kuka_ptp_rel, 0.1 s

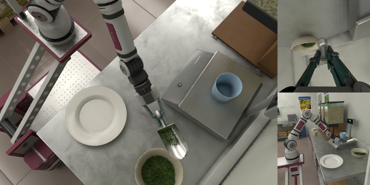R joints 62 35 -31 113 13 -20 27, 237 -673 154, -22 -83 -51, 90 -38 23, 17. Torso joints 429. Camera 33 -741 1115, 23 21 -95, 68 -73 0

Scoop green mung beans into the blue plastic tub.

PTP_REL {A1 -1.77, A2 -1.40, A3 -0.03, A4 0.58, A5 -0.08, A6 0.71, A7 -0.74}
GRIP(0.0)
